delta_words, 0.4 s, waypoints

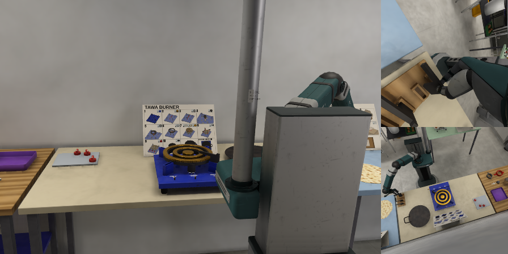R 652 558 1404, -44 85 30, 14 40 -91, 0, tips 16 35 123, 18 53 125, 7 44 63. Base. Camera 1464, 1 26 97, 100 -3 0

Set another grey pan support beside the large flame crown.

R up 10 near 1 tipaway 0t500510496i502487495m500500500 B500500500
